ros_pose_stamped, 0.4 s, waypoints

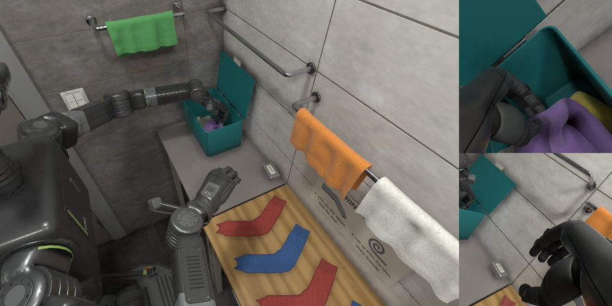R 426 -69 1145, 45 35 -82, 65 51 57, 41, tips 14 19 124, 21 75 126, 4 75 126, -13 76 122, -28 77 109. L 633 400 949, -4 0 -100, -100 0 4, 3, tips 9 -39 123, 21 -56 126, 4 -58 125, -13 -50 121, -28 -52 109. Base. Camera 250 -476 1755, 30 61 -73, 90 -44 0
right_pose: {position: {x: 0.4257, y: -0.0693, z: 1.1451}, orientation: {x: 0.419, y: 0.858, z: 0.268, w: 0.131}}
right_gripper: {position: 0.0408}
right_thumb: {thumb_x: 0.0145, thumb_y: 0.0191, thumb_z: 0.1244}
right_index: {index_x: 0.0211, index_y: 0.0749, index_z: 0.1255}
right_middle: {middle_x: 0.0036, middle_y: 0.0749, middle_z: 0.1255}
right_ring: {ring_x: -0.0126, ring_y: 0.0755, ring_z: 0.1217}
right_little: {little_x: -0.0276, little_y: 0.0775, little_z: 0.1093}
left_pose: {position: {x: 0.6333, y: 0.3996, z: 0.9495}, orientation: {x: 0.708, y: -0.706, z: -0.015, w: 0.012}}
left_gripper: {position: 0.0029}
left_thumb: {thumb_x: 0.0091, thumb_y: -0.0390, thumb_z: 0.1232}
left_index: {index_x: 0.0207, index_y: -0.0562, index_z: 0.1258}
left_middle: {middle_x: 0.0039, middle_y: -0.0576, middle_z: 0.1252}
left_ring: {ring_x: -0.0130, ring_y: -0.0503, ring_z: 0.1214}
left_little: {little_x: -0.0278, little_y: -0.0524, little_z: 0.1093}
base: {forward: 0.0000, left: 0.0000, turn_left: 0.000}

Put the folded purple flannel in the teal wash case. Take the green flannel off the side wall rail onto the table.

right_pose: {position: {x: 0.4257, y: -0.0690, z: 1.1451}, orientation: {x: 0.419, y: 0.858, z: 0.268, w: 0.131}}
right_gripper: {position: 0.0410}
right_thumb: {thumb_x: 0.0146, thumb_y: 0.0189, thumb_z: 0.1245}
right_index: {index_x: 0.0211, index_y: 0.0750, index_z: 0.1255}
right_ring: {ring_x: -0.0126, ring_y: 0.0756, ring_z: 0.1217}
right_little: {little_x: -0.0275, little_y: 0.0779, little_z: 0.1093}
left_pose: {position: {x: 0.6396, y: 0.4010, z: 0.9440}, orientation: {x: 0.708, y: -0.706, z: -0.009, w: 0.006}}
left_gripper: {position: 0.0000}
left_thumb: {thumb_x: 0.0171, thumb_y: -0.0572, thumb_z: 0.1161}
left_index: {index_x: 0.0199, index_y: -0.0444, index_z: 0.1217}
left_middle: {middle_x: 0.0042, middle_y: -0.0519, middle_z: 0.1228}
left_ring: {ring_x: -0.0129, ring_y: -0.0511, ring_z: 0.1214}
left_little: {little_x: -0.0279, little_y: -0.0523, little_z: 0.1093}
